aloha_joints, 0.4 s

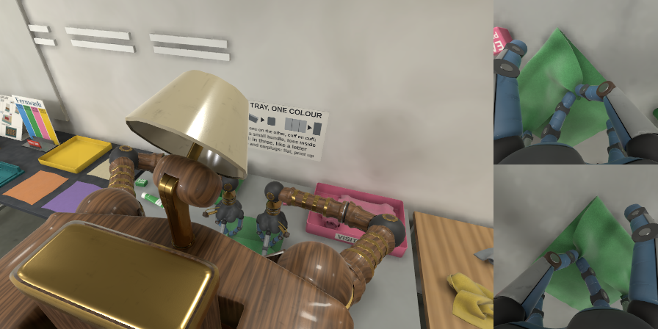R joints 32 78 -100 110 80 -86 -12, 563 -44 862, -9 0 -100, -2 100 0, 1, tips 0 -7 180, 116 0 177, 0 14 180, -116 0 177. L joints 43 89 -109 116 85 -75 -16, 557 152 861, -9 0 -100, -2 100 0, 2, tips 0 12 177, 115 0 177, 3 -10 177, -116 0 177. Torso joints 313. Base. Camera -249 -229 1908, 75 27 -60, 34 -94 -1
[0.756, 1.550, -1.901, 2.026, 1.489, -1.313, -0.280, 0.01, 0.000, 0.012, 0.177, 0.115, 0.000, 0.177, 0.003, -0.010, 0.177, -0.116, 0.000, 0.177, 0.566, 1.358, -1.740, 1.928, 1.396, -1.509, -0.210, 0.01, 0.000, -0.007, 0.180, 0.116, 0.000, 0.177, 0.000, 0.014, 0.180, -0.116, 0.000, 0.177, 0.313, 0.000, 0.000, 0.000]

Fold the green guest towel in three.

[0.753, 1.529, -1.911, 1.997, 1.486, -1.307, -0.299, 0.00, 0.000, -0.001, 0.169, 0.116, 0.000, 0.177, 0.000, 0.009, 0.164, -0.116, 0.000, 0.177, 0.562, 1.341, -1.751, 1.901, 1.386, -1.498, -0.231, 0.00, 0.000, 0.011, 0.168, 0.116, 0.000, 0.177, 0.000, -0.012, 0.163, -0.116, 0.000, 0.177, 0.313, 0.000, 0.000, 0.000]
